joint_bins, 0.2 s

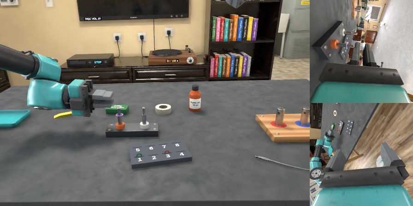R joints -8 -10 141 -49 13 -106, 446 -276 1145, 65 19 -74, -30 -83 -47, 94. L joints 10 67 51 75 70 146, 830 157 903, 34 -94 -6, -6 -8 100, 12. Camera 295 -247 1155, 83 40 -38, 42 -91 -3

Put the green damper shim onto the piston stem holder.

128 128 128 128 128 128 255 123 119 133 113 123 115 81
